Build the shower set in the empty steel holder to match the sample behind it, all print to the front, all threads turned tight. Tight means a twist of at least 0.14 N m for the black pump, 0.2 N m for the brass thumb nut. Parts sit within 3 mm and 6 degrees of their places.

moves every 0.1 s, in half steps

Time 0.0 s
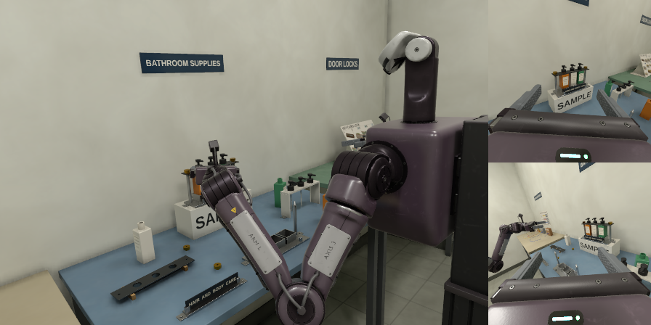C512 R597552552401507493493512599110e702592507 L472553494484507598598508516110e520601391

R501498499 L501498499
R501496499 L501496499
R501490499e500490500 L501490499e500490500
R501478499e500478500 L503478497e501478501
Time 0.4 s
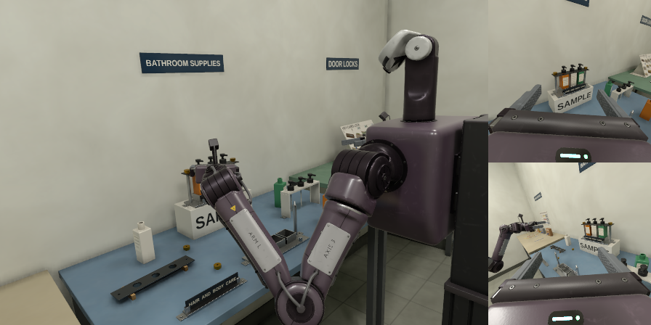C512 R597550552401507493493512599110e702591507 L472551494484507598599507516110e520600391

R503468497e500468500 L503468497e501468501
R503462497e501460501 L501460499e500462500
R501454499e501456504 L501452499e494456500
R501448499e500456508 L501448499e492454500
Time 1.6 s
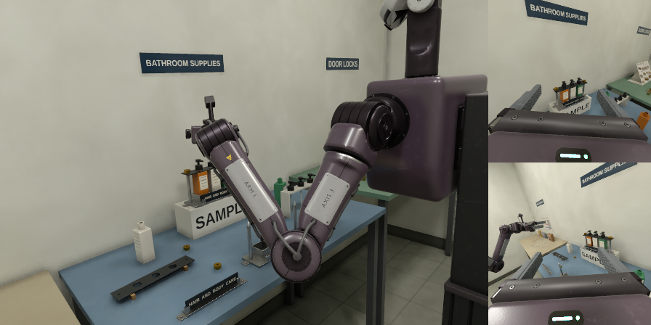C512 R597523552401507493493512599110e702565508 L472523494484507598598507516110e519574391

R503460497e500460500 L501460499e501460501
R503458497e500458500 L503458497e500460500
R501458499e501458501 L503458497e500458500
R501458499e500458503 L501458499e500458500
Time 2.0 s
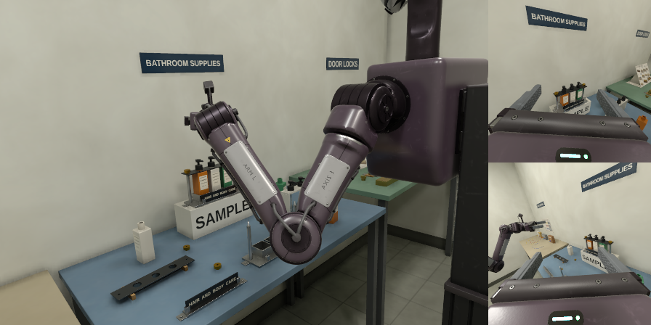C512 R597515552401507493493512599110e702556508 L472515494484507598598508516110e519565391

R501460499e500458500 L500460497e500460500
R501458499e501458501 L500458497e499460501
R503458497e500460503 L503458497e499460501
R503460497e499460501 L503460497e500460500
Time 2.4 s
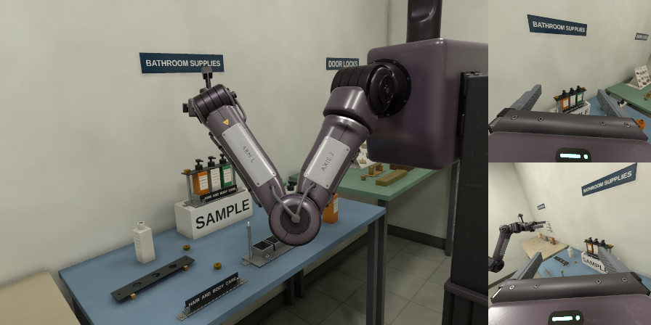C512 R597505552401507493493512599110e702547508 L472505494484507598599507516110e519556391

R501460499e500458500 L501458499e500460500
R501460499e500458500 L501458499e500460500
R503464497e500460497 L501464499e504462501
R501474496e502466493 L503474497e508470500
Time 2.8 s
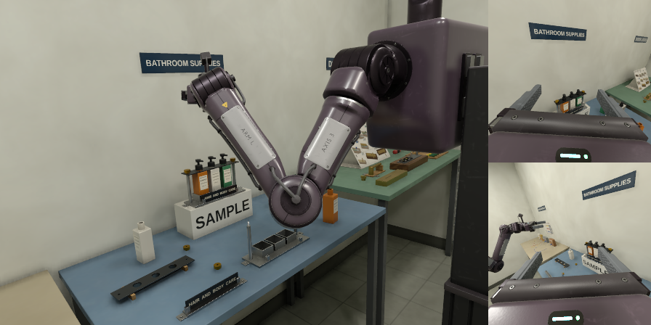C512 R597497552401507493494512599110e701538508 L472497494484507598598508516110e519547391

R500484497e501478496 L503484497e506482500
hold
hold
L500528492493506501460
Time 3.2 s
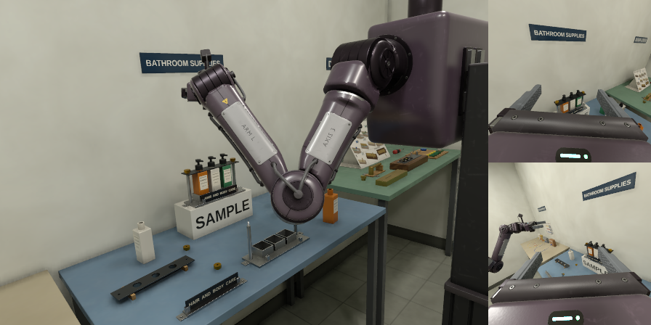C512 R597496552401507493494512599110e702535507 L472497494484508598599508515110e520545391

L500560483487512504460
L502586476483518505460
L502604470477522505500
L502610467476524507460e495464446
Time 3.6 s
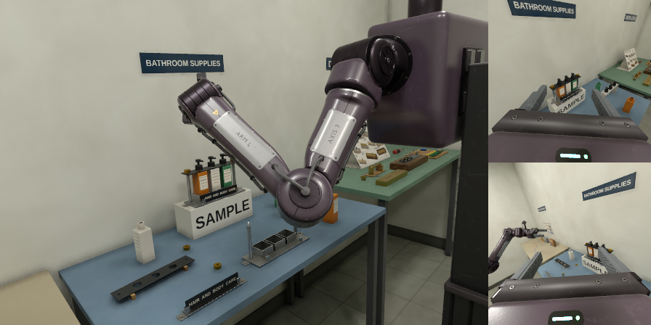C512 R597496552401507493493512599110e702535507 L472514489496520598599512502089e522543384

L500610469474524508460e489458446
L502612470474522508460e481448452
L502612470476522507470e475442457
L502612467474522505500e471448473
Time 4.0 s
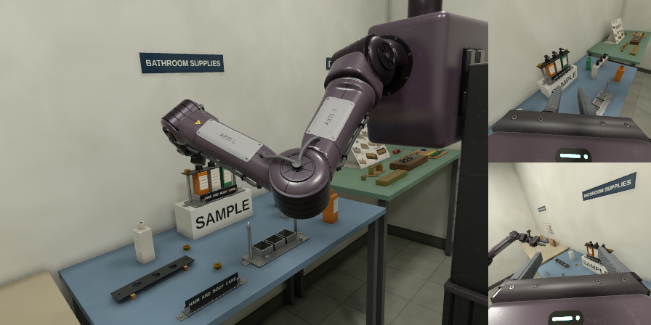C512 R597495552401507493493512599110e702535507 L472539483511538592597516481031e519532373

L502612467473522507500
L500610469474524508500
L500610469476524507500e452438499
L502610467476522507500
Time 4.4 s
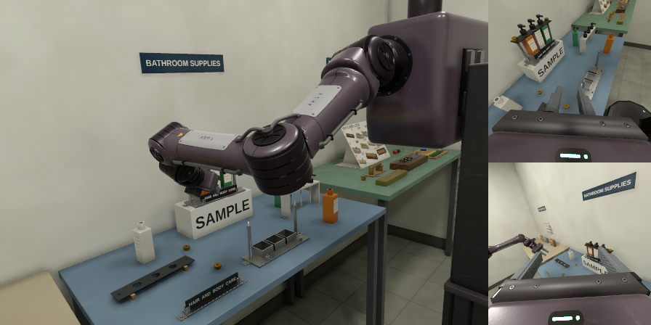C512 R597495552401507493494512599110e702535507 L472568475526557578590515459030e511521371

L500608466476522507500
L499588470479518507500
L500568477483514505500
L504560482484512504500e474486528
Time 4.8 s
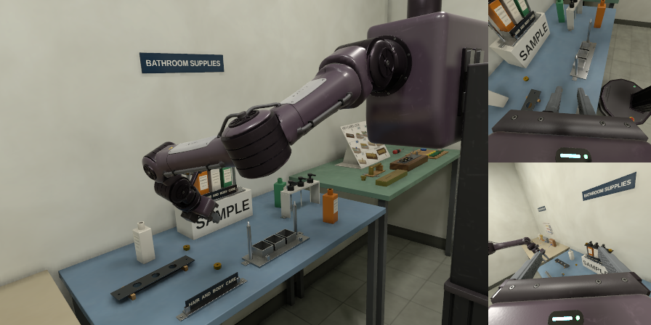C512 R596495552401507493494512599110e702535507 L471585470532567566584512447030e503516377

L504556485487512504500e469470528
L503554483487512504500e466466531
R504500499 L502552482487510504500e471474531
L503550480489510503500e476480532
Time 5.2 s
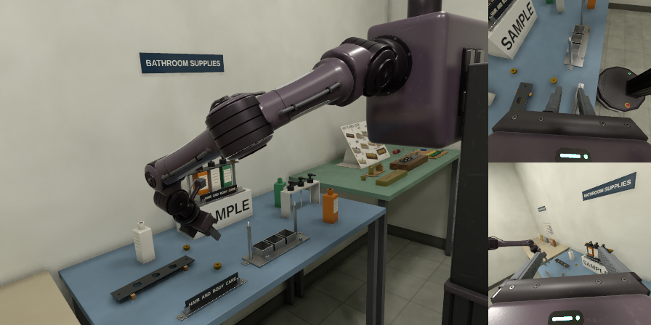C512 R597495552401507493494512599110e702535507 L471598466536575556578509438030e497509383

L504552482489510503500e475484538
L503554480487512504500e475488544
L503558480484512504500e478494549
L502558479484512504500e481500552
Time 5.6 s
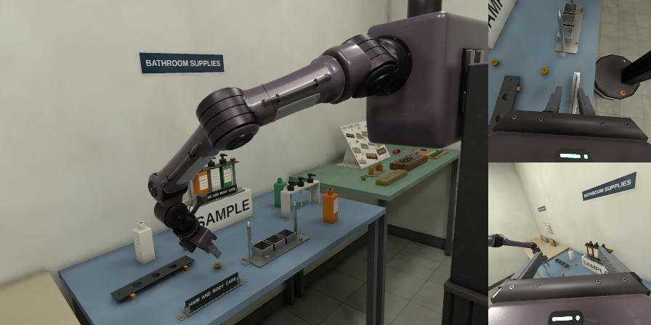C512 R597496552401507493494512599110e702535507 L470610462538581545572504431030e492506392

L502556479487512504500e485502551
L500554480487512504500e488506551
L502540484490508504500e491508539
L502518490494504503500
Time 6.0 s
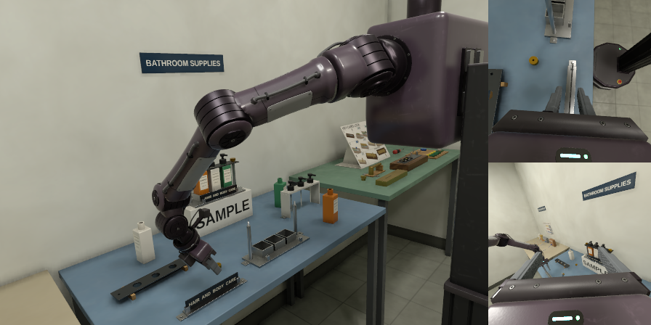C512 R597495552401507493494512599110e702536507 L470620459539585536567500426030e489507401

hold
hold
hold
hold
hold
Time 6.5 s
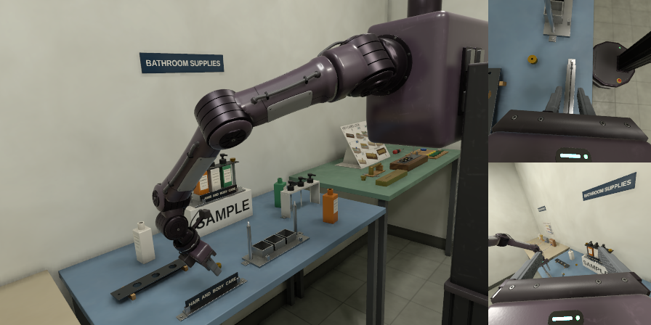C512 R597495552401507493493512599110e702535507 L470621459539585535567500426030e489507402

L504498499
hold
hold
hold
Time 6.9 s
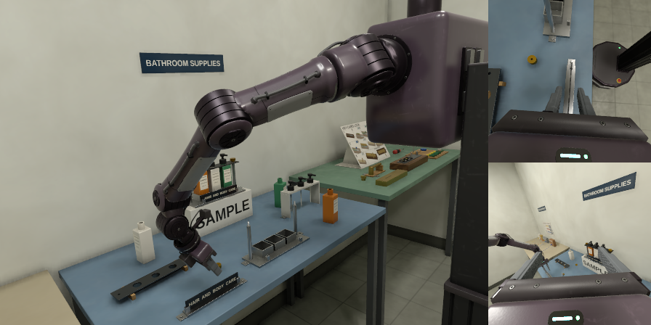C512 R597495552401507493493512599110e702535507 L470620459539585535567500425030e489507402

L504518499
L504540499500500497500e501520533
L504552496e501526541
L501550499e504528538
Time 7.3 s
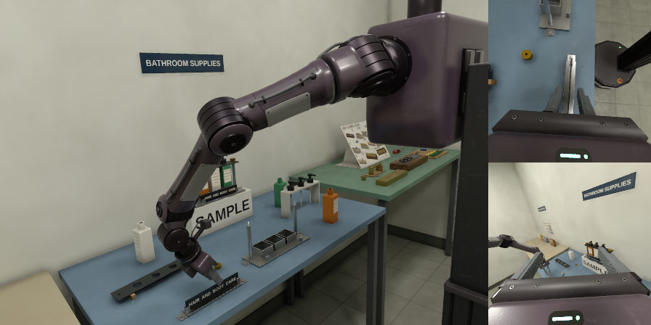C512 R597496552401507493494512599110e702536507 L470629458541584535567499425030e489511407

L503544497e507526533
L503534497e507522527
L501518499
hold
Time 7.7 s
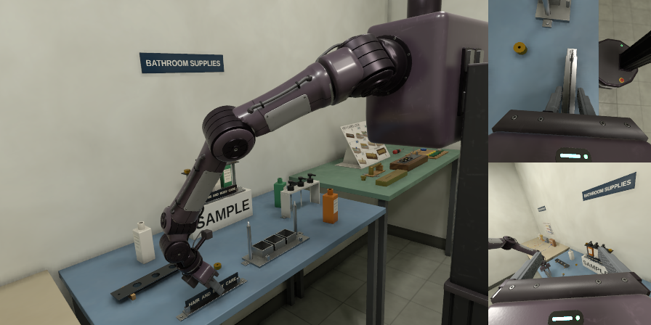C512 R597495552401507493493512599110e702535507 L471636458541584535567499425030e491515412

hold
L501498499500500500470
hold
hold
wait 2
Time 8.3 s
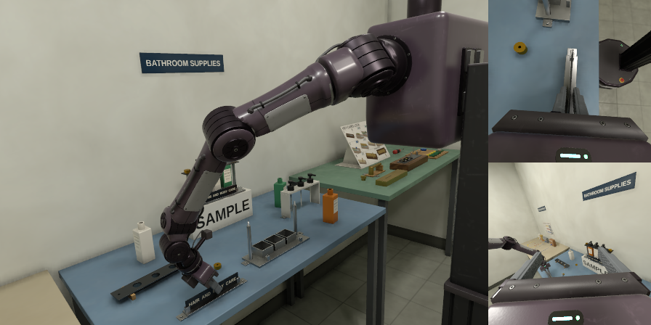C512 R597496552401507493493512599110e702535507 L470636458541584535567499425006e491515412

hold
hold
hold
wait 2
L501488499
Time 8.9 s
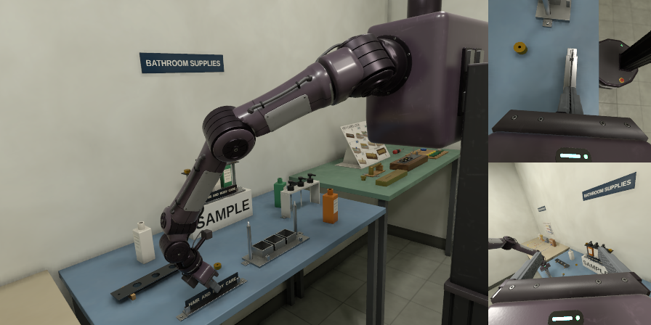C512 R597496552401507493493512599110e702535507 L471635458541584535567499425001e491515412

L501476499
L501472499
L504470501
L515466510
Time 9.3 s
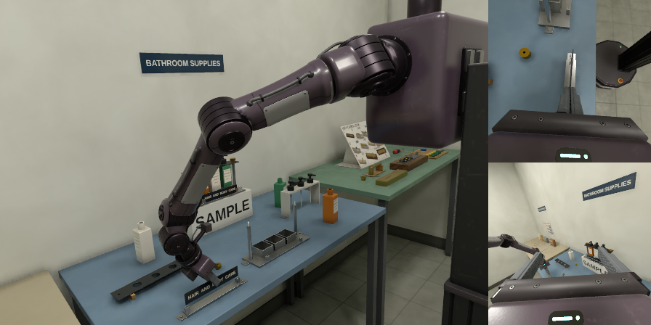C512 R597495552401507493493512599110e702535507 L471629459540584535567499425001e489511409

L534464520
L557476539
L580490553
L591498562
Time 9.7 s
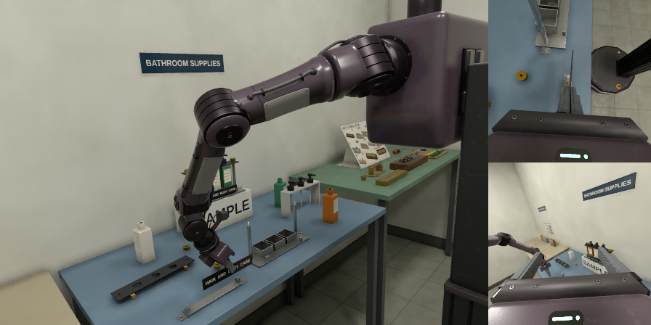C512 R597495552401507493493512599110e702535507 L485626468540584535567499425001e488507405

L593498563
L594498565
L593498563501500501500
L593498561
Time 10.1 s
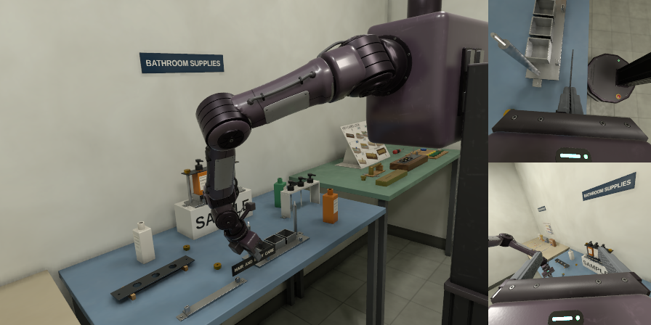C512 R597496552401507493493512599110e702535507 L505626483540585535567500425001e489509408

L593498561
L593498563
L591498562
L588500565
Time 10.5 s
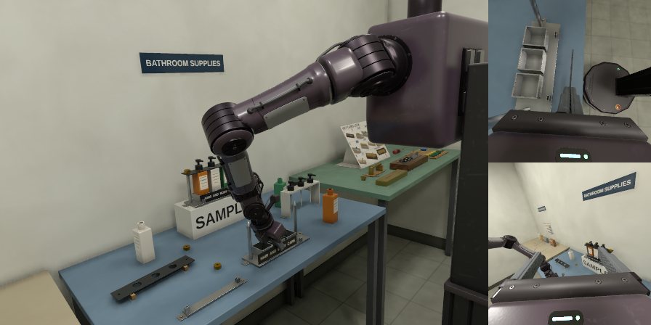C512 R597496552401507493493512599110e702535507 L525626497540585535567500425001e490514416

L581500569
L550502580
L517502587
L491502571
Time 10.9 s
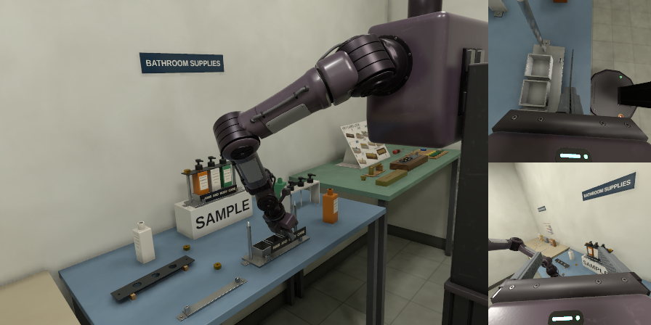C512 R597496553401507493494512599110e702535507 L534626515540585535566500425001e494520431

L477502545
L480500520
hold
hold
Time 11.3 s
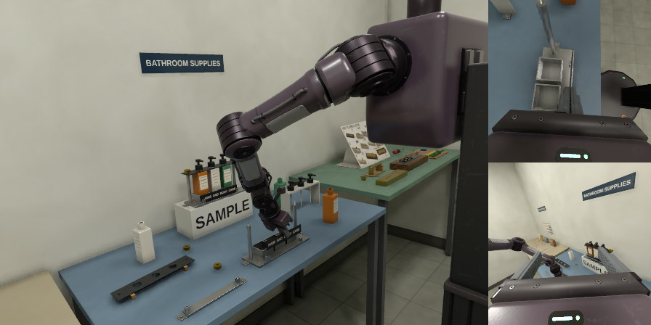C512 R597496553401507493493512599110e702536507 L531627519540585535566500425001e495520436

hold
hold
L500500497500498500500
L499506496499498501500
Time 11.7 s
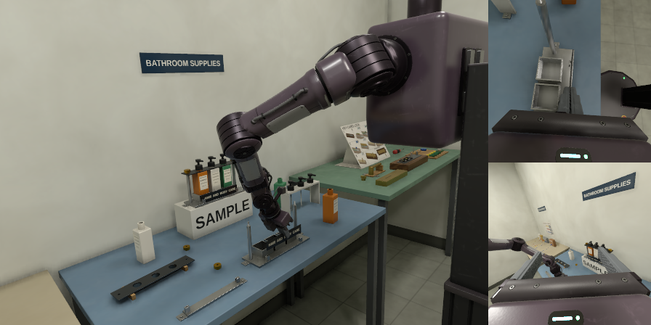C512 R597496553401507493493512599110e702536507 L531627519540585536567500426001e495520436

L493514493499500504500
L493520493499500504500
L499518496497500503500
L500510497
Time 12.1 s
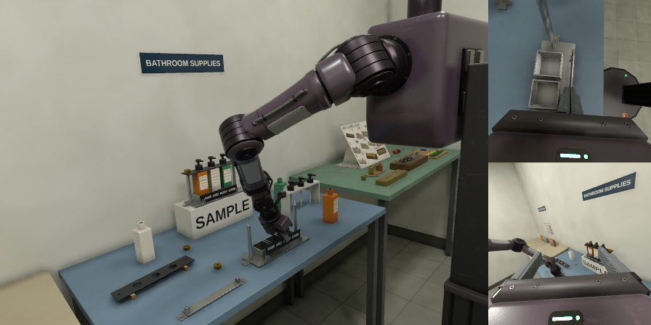C512 R597496552401507493493512599110e702536507 L530631518538586534567500426001e496522437

L496504499
L494500500
L494500500
hold
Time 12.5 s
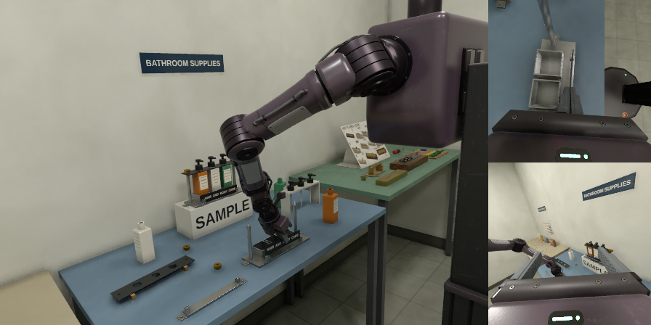C512 R597496552401507493493512599110e702536507 L529632518538586533567500425001e497522438

L497502497501498501500
L497506497
L499506496
L501504499501498499500
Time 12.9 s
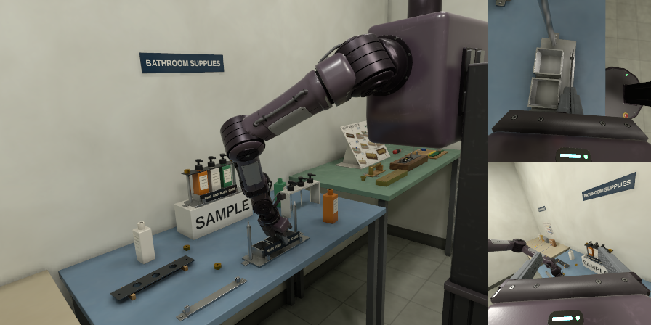C512 R597496553401507493493512599110e702535507 L529633518538586534567500426001e497522438

L506502500
L510504502
L511502503
L511502503
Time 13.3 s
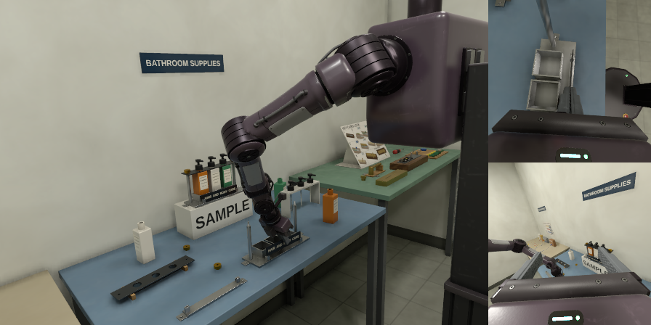C512 R597496553401507493493512599110e702535507 L530633519537586534567500426001e498523438

L511500500
L507502499
L504502499503500497500
L501506499504500496500
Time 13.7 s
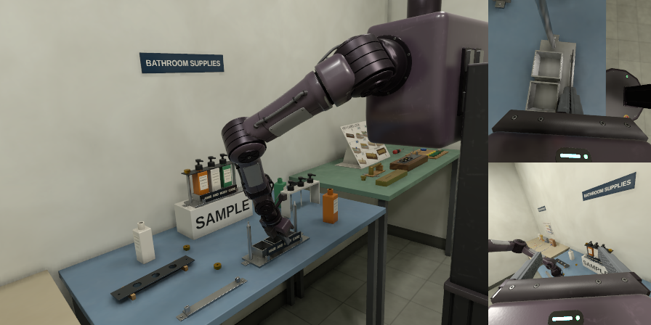C512 R597496552401507493493512599110e702536507 L531634519538585535567500426001e498523438

L499508499504500496500
L497506497503500497500
hold
hold
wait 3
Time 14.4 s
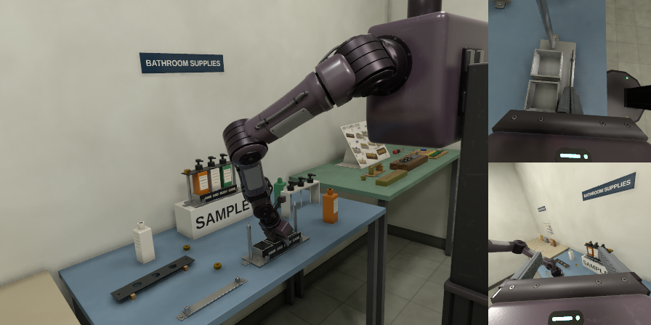C512 R597496553401507493493512599110e702536507 L530635519540584536567500426001e498525438

L497498497
hold
L497498497
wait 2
L499504496
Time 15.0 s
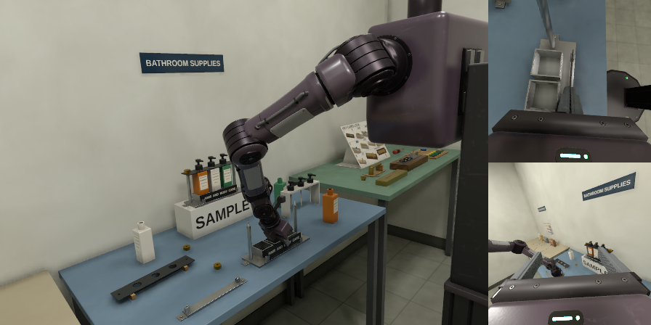C512 R597496553401507493493512599110e702536507 L530635519540584536567500426001e498525438

L497506494500500500515
hold
L497502494
hold
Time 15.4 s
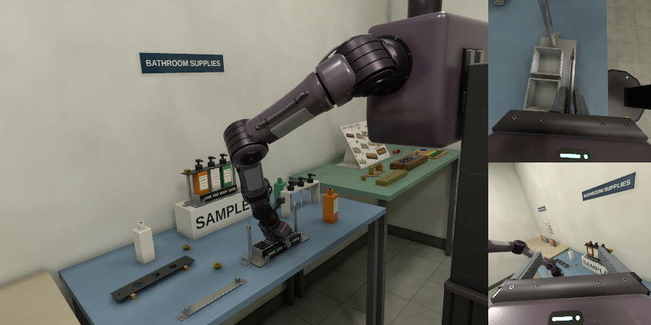C512 R597496553401507493493512599110e702535507 L530636519540584536567500426015e499525438

hold
hold
hold
hold
hold
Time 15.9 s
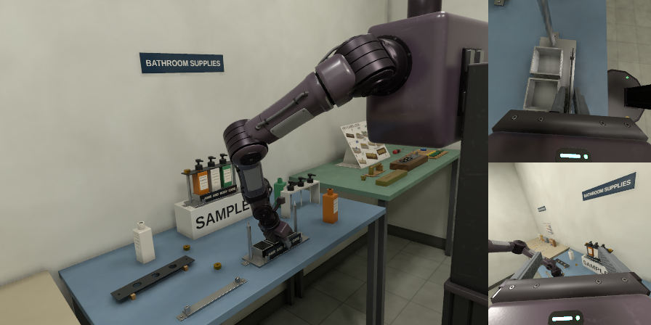C512 R597496553401507493493512599110e702536507 L530636518540584536567500426016e499525438

hold
L501498499
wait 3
L501474499
L500444497501498499540
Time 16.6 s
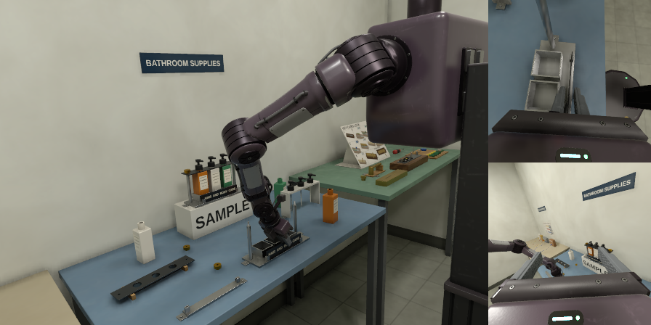C512 R597496553401507493493512599110e702536507 L530634519540584536567500426016e498524437

L492422494501494499540
L482412490501488499540
L461414480501472499540
L442420470504458499534e473456418
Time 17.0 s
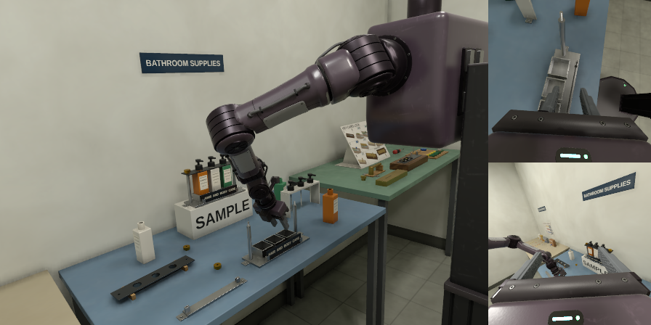C512 R597496553401507493493512599110e702536507 L526616517536584542575500434040e491515426

L435424465506454497500
L433424465506454497500
L433426465503452497500
L434426467503452497500
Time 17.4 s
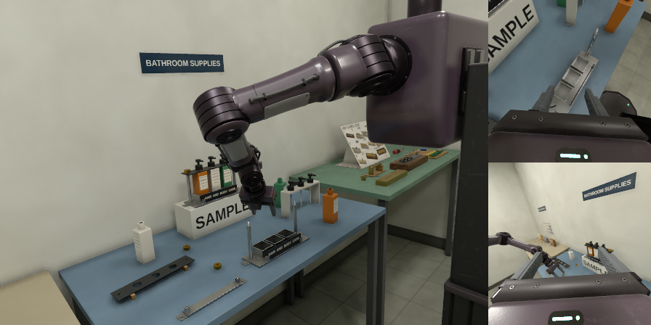C512 R597495552401507493493512599110e702535507 L511599509520581555594501465060e488506406

L431430464506450497500
L426436461506448497500
L419450454504444499500
L413462451506440500500
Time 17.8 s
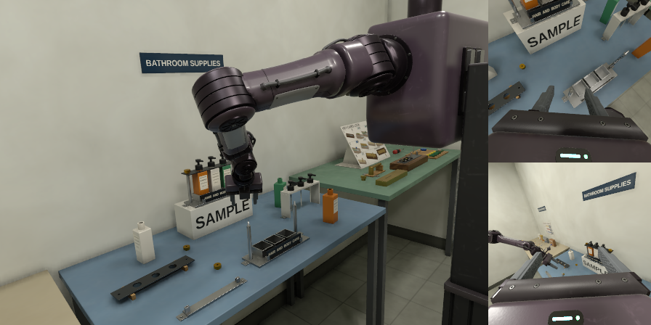C512 R597495552401507493493512599110e702535507 L492585499494579561599500511060e491498390

L412480449506440500500
L414490452506444503500
L431496461504454501500
L454498473503468500500
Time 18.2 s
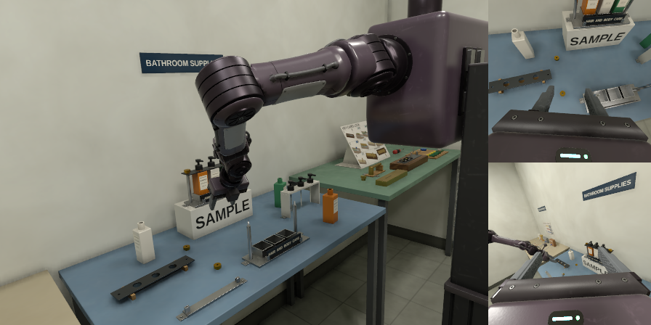C512 R597495552401507493493512599110e702535507 L475583490470577557588499547060e494495382

L478500486501484501500
L494500494
hold
L503498497
hold
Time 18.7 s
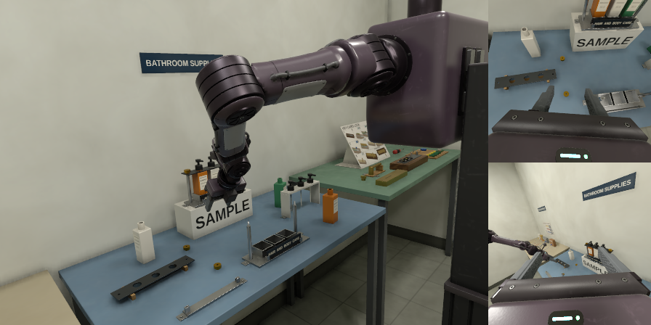C512 R597495552401507493493512599110e702535507 L473583489467576556586499551060e494494382

L501498499 B505502498
B515505494
B525509489
B534512486
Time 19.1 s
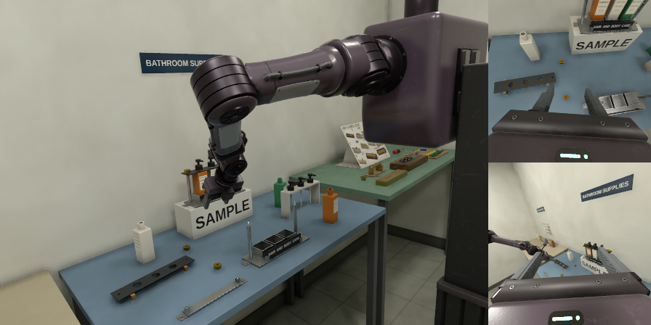C512 R595495555400507494495512599110e698535509 L470582494468576557587500550060e488495387

B542515483
B547517481
B550518480
B550517480
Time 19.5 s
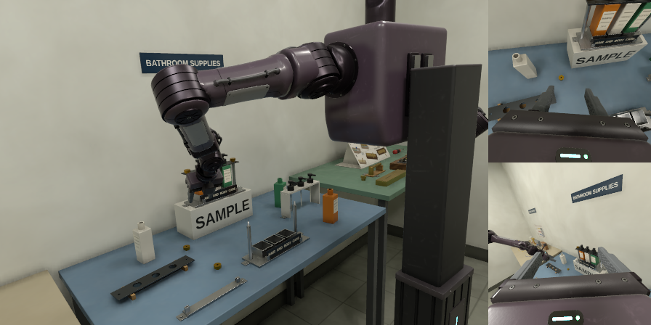C512 R582496569400507500501512599110e684535516 L454583515472576558590499545060e467495406

B548516480
B545515481
B539514484
B531511487
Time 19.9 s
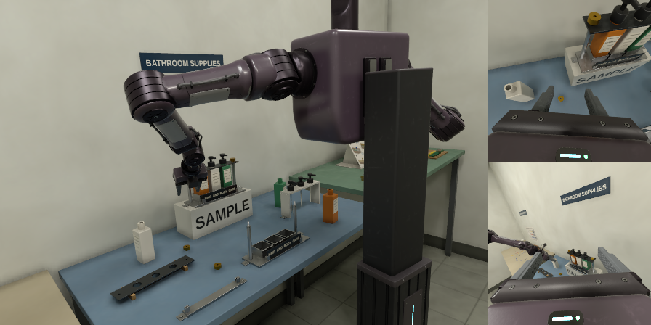C512 R572496582400507506506512599110e670535523 L441583535475576560592499539060e448494426

B522508491
B512505495
hold
hold
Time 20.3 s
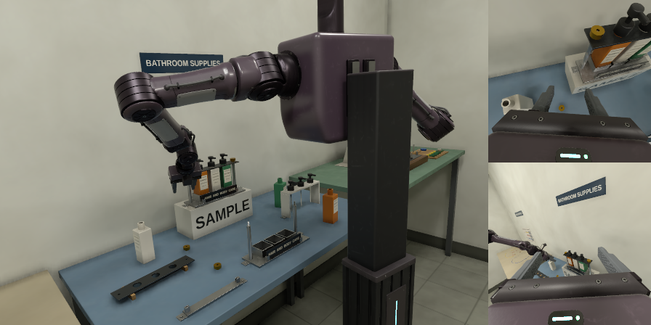C512 R568496586401507507508512599110e666536525 L437583542476576560593499538060e442494432

hold
hold
hold
hold
